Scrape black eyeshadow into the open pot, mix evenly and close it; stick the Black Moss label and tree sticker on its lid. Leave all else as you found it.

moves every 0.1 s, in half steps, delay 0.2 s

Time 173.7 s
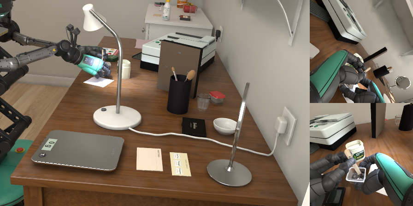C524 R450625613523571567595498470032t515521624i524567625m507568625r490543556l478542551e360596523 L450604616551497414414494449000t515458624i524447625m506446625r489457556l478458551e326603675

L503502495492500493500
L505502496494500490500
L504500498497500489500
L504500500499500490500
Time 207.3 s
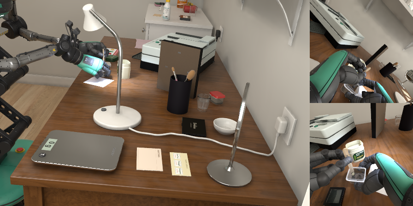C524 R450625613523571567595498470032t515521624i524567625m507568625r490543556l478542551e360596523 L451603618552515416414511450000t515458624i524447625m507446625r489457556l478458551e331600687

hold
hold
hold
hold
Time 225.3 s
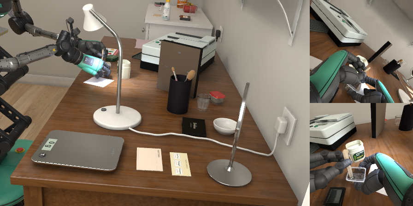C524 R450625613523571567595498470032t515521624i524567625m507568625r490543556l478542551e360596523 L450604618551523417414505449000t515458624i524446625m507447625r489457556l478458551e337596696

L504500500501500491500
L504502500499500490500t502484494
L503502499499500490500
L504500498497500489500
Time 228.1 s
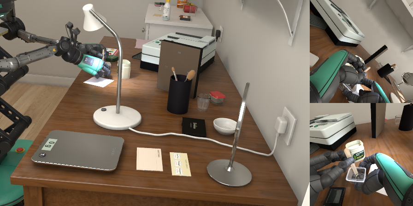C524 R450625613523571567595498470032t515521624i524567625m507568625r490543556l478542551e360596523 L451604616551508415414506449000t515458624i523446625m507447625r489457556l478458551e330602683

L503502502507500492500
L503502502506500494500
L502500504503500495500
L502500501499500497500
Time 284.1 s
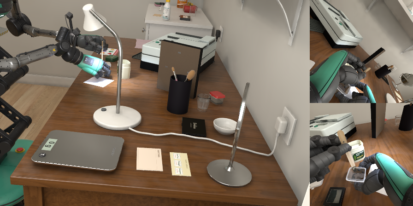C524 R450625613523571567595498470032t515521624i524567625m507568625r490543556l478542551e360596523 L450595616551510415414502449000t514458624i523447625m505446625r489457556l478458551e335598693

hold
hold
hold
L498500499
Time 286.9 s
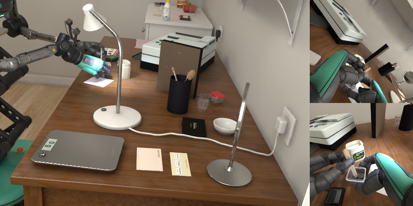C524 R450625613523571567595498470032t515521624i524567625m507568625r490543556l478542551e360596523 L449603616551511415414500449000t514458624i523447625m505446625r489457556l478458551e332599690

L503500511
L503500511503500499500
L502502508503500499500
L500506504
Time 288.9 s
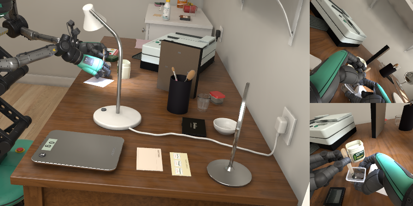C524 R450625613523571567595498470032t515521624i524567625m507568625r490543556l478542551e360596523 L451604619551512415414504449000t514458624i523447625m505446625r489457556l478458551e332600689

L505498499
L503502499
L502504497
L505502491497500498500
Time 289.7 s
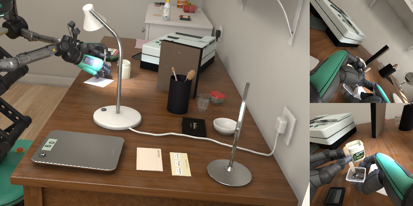C524 R450625613523571567595498470032t515521624i524567625m507568625r490543556l478542551e360596523 L453604617551510415414505449000t514458624i523447625m505446625r489457556l478458551e333600687

L492496498
L492494498499500502500
L495496497499500502500
hold
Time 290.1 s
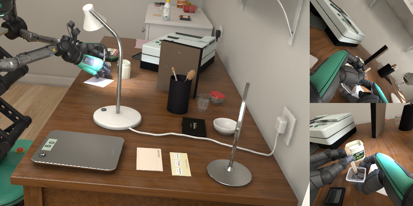C524 R450625613523571567595498470032t515521624i524567625m507568625r490543556l478542551e360596523 L452603616551509415414504449000t514458624i523447625m505446625r489457556l478458551e332601685

hold
hold
hold
hold
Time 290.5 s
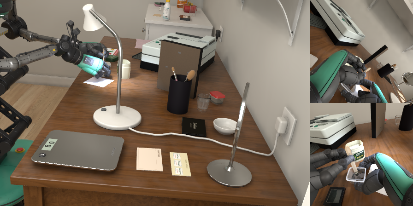C524 R450625613523571567595498470032t515521624i524567625m507568625r490543556l478542551e360596523 L451603616551509415414503449000t514458624i523447625m505446625r489457556l478458551e332601686

hold
hold
hold
hold
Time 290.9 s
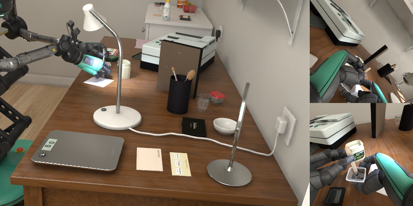C524 R450625613523571567595498470032t515521624i524567625m507568625r490543556l478542551e360596523 L451603616551509415414503449000t514458624i523447625m505446625r489457556l478458551e332601686

hold
hold
hold
hold
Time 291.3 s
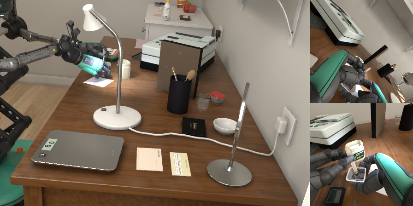C524 R450625613523571567595498470032t515521624i524567625m507568625r490543556l478542551e360596523 L451603616551509415414503449000t514458624i523447625m505446625r489457556l478458551e332601686

hold
hold
hold
hold
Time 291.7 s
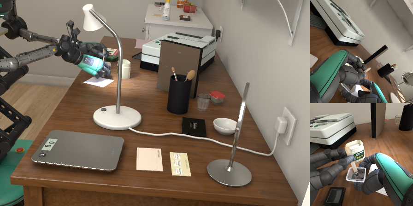C524 R450625613523571567595498470032t515521624i524567625m507568625r490543556l478542551e360596523 L451603616551509415414503449000t514458624i523447625m505446625r489457556l478458551e332601686

hold
hold
hold
hold
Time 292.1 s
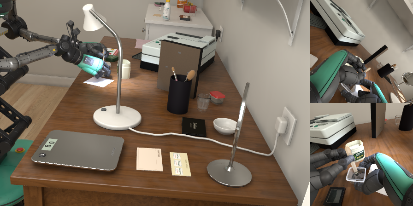C524 R450625613523571567595498470032t515521624i524567625m507568625r490543556l478542551e360596523 L451603616551509415414503449000t514458624i523447625m505446625r489457556l478458551e332601686

hold
hold
hold
hold
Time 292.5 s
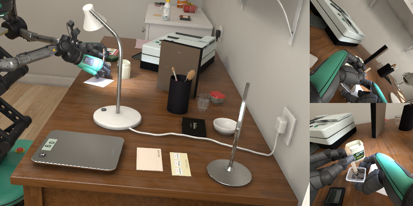C524 R450625613523571567595498470032t515521624i524567625m507568625r490543556l478542551e360596523 L451603616551509415414503449000t514458624i523447625m505446625r489457556l478458551e332601686

hold
hold
hold
hold
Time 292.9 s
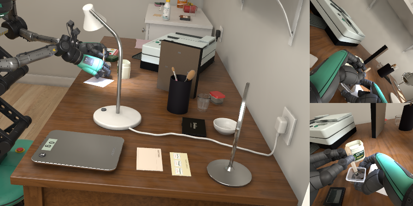C524 R450625613523571567595498470032t515521624i524567625m507568625r490543556l478542551e360596523 L451603616551509415414503449000t514458624i523447625m505446625r489457556l478458551e332601686

hold
hold
hold
hold
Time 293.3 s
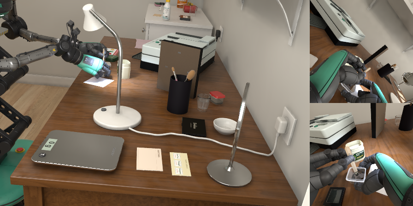C524 R450625613523571567595498470032t515521624i524567625m507568625r490543556l478542551e360596523 L451603616551509415414503449000t514458624i523447625m505446625r489457556l478458551e332601686

hold
hold
hold
hold
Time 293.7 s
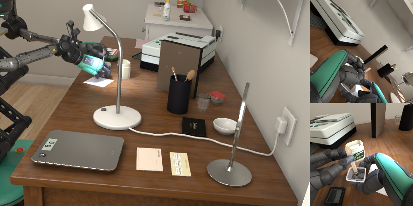C524 R450625613523571567595498470032t515521624i524567625m507568625r490543556l478542551e360596523 L451603616551509415414503449000t514458624i523447625m505446625r489457556l478458551e332601686

hold
hold
hold
hold
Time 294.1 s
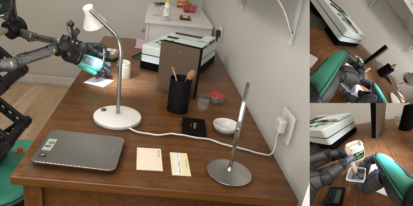C524 R450625613523571567595498470032t515521624i524567625m507568625r490543556l478542551e360596523 L451603616551509415414503449000t514458624i523447625m505446625r489457556l478458551e332601686

hold
hold
hold
hold
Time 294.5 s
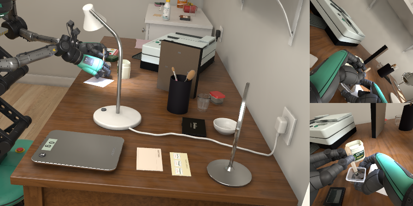C524 R450625613523571567595498470032t515521624i524567625m507568625r490543556l478542551e360596523 L451603616551509415414503449000t514458624i523447625m505446625r489457556l478458551e332601686

hold
hold
hold
hold
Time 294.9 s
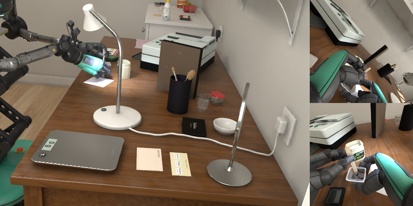C524 R450625613523571567595498470032t515521624i524567625m507568625r490543556l478542551e360596523 L451603616551509415414503449000t514458624i523447625m505446625r489457556l478458551e332601686

hold
hold
hold
hold
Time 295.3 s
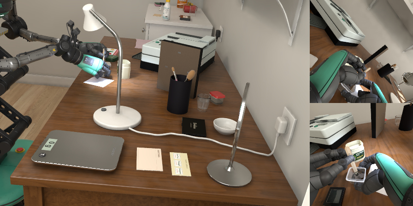C524 R450625613523571567595498470032t515521624i524567625m507568625r490543556l478542551e360596523 L451603616551509415414503449000t514458624i523447625m505446625r489457556l478458551e332601686

hold
hold
hold
hold
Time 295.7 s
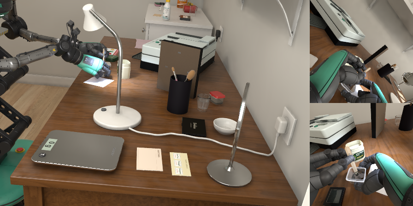C524 R450625613523571567595498470032t515521624i524567625m507568625r490543556l478542551e360596523 L451603616551509415414503449000t514458624i523447625m505446625r489457556l478458551e332601686

hold
hold
hold
hold
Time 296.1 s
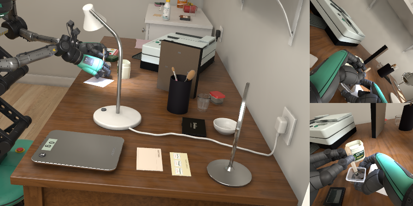C524 R450625613523571567595498470032t515521624i524567625m507568625r490543556l478542551e360596523 L451603616551509415414503449000t514458624i523447625m505446625r489457556l478458551e332601686

hold
hold
hold
hold
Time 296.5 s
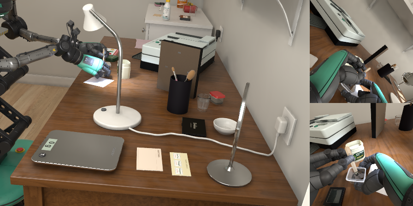C524 R450625613523571567595498470032t515521624i524567625m507568625r490543556l478542551e360596523 L451603616551509415414503449000t514458624i523447625m505446625r489457556l478458551e332601686

hold
hold
hold
hold
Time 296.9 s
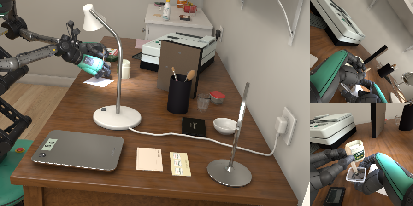C524 R450625613523571567595498470032t515521624i524567625m507568625r490543556l478542551e360596523 L451603616551509415414503449000t514458624i523447625m505446625r489457556l478458551e332601686

hold
hold
hold
hold
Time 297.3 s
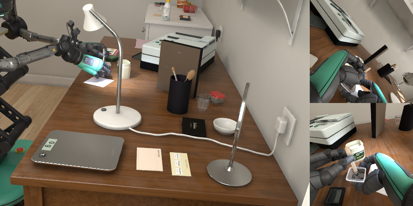C524 R450625613523571567595498470032t515521624i524567625m507568625r490543556l478542551e360596523 L451603616551509415414503449000t514458624i523447625m505446625r489457556l478458551e332601686

L500482500
L499462502e524486539
L500448504t500485494e530480552
L501444514e527478550
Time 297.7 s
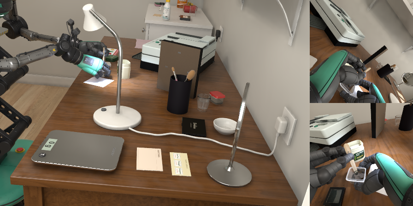C524 R450625613523571567595498470032t515521624i524567625m507568625r490543556l478542551e360596523 L451600616551509415414503449000t514458624i523447625m505446625r489457556l478458551e332600687

L499460538e508474551
L495478564e486468552
L492488578
R500498500 L493492581
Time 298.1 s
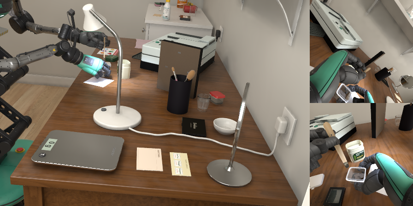C524 R450625613523571567595498470032t515521624i524567625m507568625r490543556l478542551e360596523 L451591620551509415414503449000t514459624i523447625m505446625r489457556l478458551e337595698

R498488499503502499500 L494494579
R498476499507502495500 L494492575
R499470497515500486500 L496494546
R499468497522500478500
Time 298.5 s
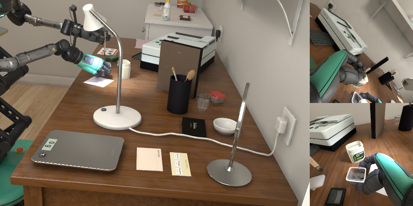C524 R450624613524570568595498469032t515521624i524567625m507568625r490543556l478542551e360596523 L449589640551509414414503449000t514459624i523447625m505446625r489457556l478458551e331588708

R498468496527500477500
R498468496528500475500
R498474496526500476500
R499480497526500476500
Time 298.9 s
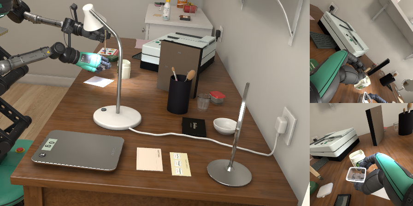C524 R450616613533553578594489468032t515521624i524567625m507568625r490543556l478542551e353598522 L449589643551509414414503449000t514459624i523447625m505446625r489457556l478458551e328585711

R499484497526500478500
R498488499526502478500
R498488499525502477500
R499488497525500477500
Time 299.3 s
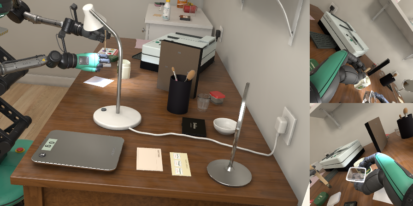C524 R450611613540531586591479465032t515521624i524567625m507568625r490543556l478542551e342602528 L449589643551509414414503449000t514459624i523447625m505446625r489457556l478458551e328585710

R499488497525500477500
R498490499524502479500
R500492500517502487500
R500494500508500493500
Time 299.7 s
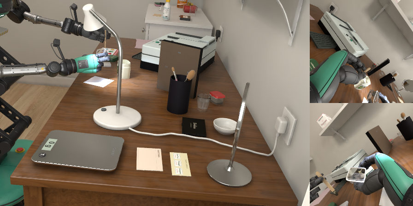C524 R450608612543510590588471461032t515521624i524567625m507568625r490543556l478542551e333605544 L449589643551509414414503449000t514459624i523447625m505446625r489457556l478458551e328585710

hold
L500500500
hold
hold
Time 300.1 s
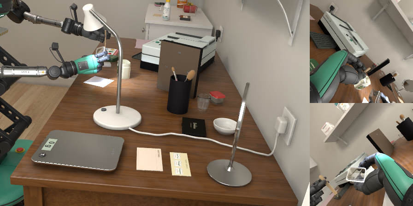C524 R450606612544500590585469458032t515521624i524567625m507568625r490543556l478542551e331606550 L449589643551509414414503449000t514459624i523447625m505446625r489457556l478458551e328585710

hold
hold
L499500502
hold
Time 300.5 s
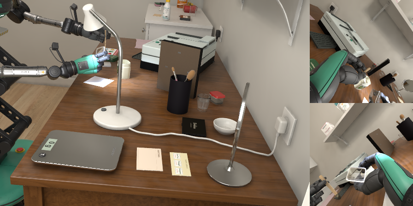C524 R450606612544500590585469458032t515521624i524567625m507568625r490543556l478542551e331606550 L449589644551509414414503449000t514459624i523447625m505446625r489457556l478458551e328585710

L500500500
hold
L500500500
hold
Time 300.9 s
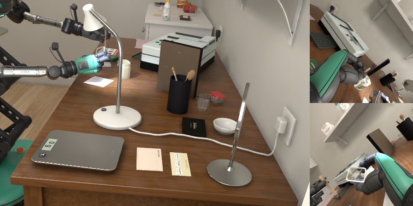C524 R450606613544500590585469458032t515521624i524567625m507568625r490543556l478542551e331606550 L449589644551509414414503449000t514459624i523447625m505446625r489457556l478458551e328585710

hold
hold
hold
hold
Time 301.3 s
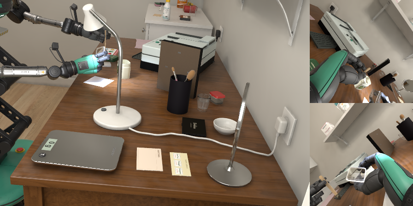C524 R450606612544500590585469458032t515521624i524567625m507568625r490543556l478542551e331606550 L449589644551509414414503449000t514459624i523447625m505446625r489457556l478458551e328585710

hold
hold
hold
hold
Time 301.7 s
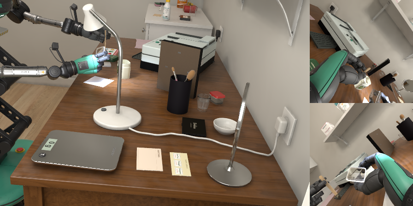C524 R450606612544500590585469458032t515521624i524567625m507568625r490543556l478542551e331606550 L449589644551509414414503449000t514459624i523447625m505446625r489457556l478458551e328585710

hold
hold
hold
R500500500499500502500
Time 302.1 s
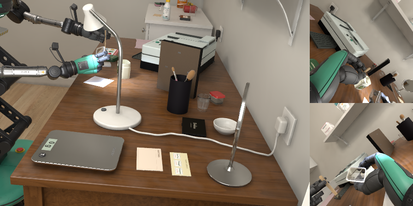C524 R450606612544500590585469458032t515521624i524567625m507568625r490543556l478542551e331606550 L449589644551509414414503449000t514459624i523447625m505446625r489457556l478458551e328585710

R502506501490500510500
R502510501479500520500
R500512500474500524500
R499514502473500523500
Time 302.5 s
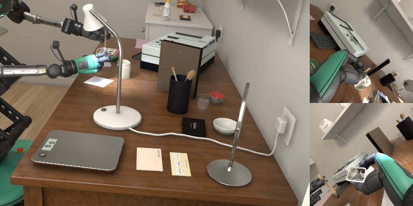C524 R450607613543507590587471460032t515521624i524567625m507568625r490543556l478542551e332606548 L449589644551509414414503449000t514459624i523447625m505446625r489457556l478458551e328585710

R501514503473500523500e560478412
R501514503473500523500
R502514501472500525500
R501516503472498525500
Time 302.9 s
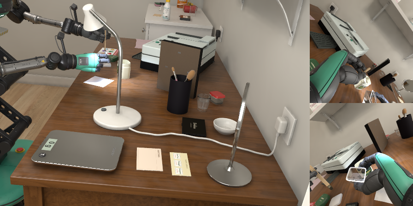C524 R450612613540533586591480465032t515521624i524567625m507568625r490543556l478542551e340603531 L449589644551509414414503449000t514459624i523447625m505446625r489457556l478458551e328585710

R501524503472498525500
R501530503472498525500 L500500496
R501530503472500525500 L501502466
R502528504473500523500e548482505 L502504432501500503500e526524478
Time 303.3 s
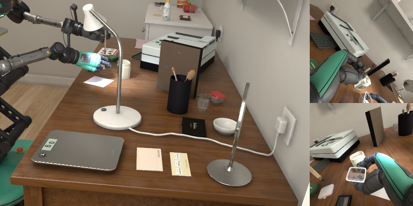C524 R450617613532556576594491468032t515521624i524567625m507568625r490543556l478542551e354597520 L449589644551509414414503449000t514459624i523447625m505446625r489457556l478458551e328585710

R501524503485498514500e530488504 L504504417e535528472
R500518500 L504504417e533530463
R500512500499500502500 L501504418e529532457
R500508500 L500504424501500503500e527530458
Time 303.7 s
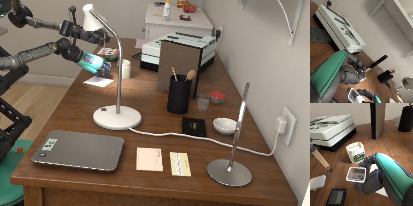C524 R450623613523571567595498469032t515521624i524567625m507568625r490543556l478542551e363593521 L450590632551510415414502449000t514459624i523447625m505446625r489457556l478458551e333590706

L499502453
hold
L500498500
hold
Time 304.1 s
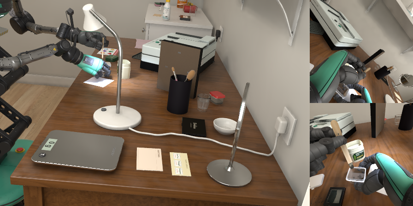C524 R450625613523571567595499469032t515521624i524567625m507568625r490543556l478542551e363593521 L450591617551511415414501449000t514459624i523447625m505446625r489457556l478458551e338596697

hold
hold
hold
hold
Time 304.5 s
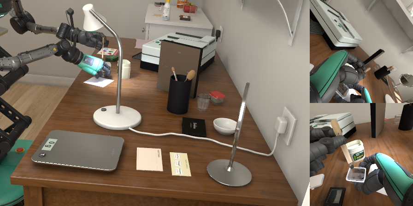C524 R450625613523571567595499469032t515521624i524567625m507568625r490543556l478542551e363593521 L450591617551511415414501449000t514459624i523447625m505446625r489457556l478458551e338596697

hold
hold
hold
hold
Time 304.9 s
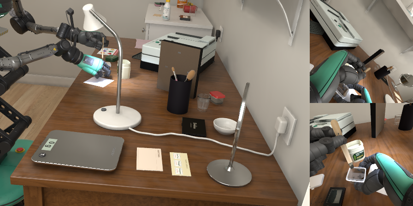C524 R450625613523571567595499469032t515521624i524567625m507568625r490543556l478542551e363593521 L450591617551511415414501449000t514459624i523447625m505446625r489457556l478458551e338596697

hold
hold
hold
hold
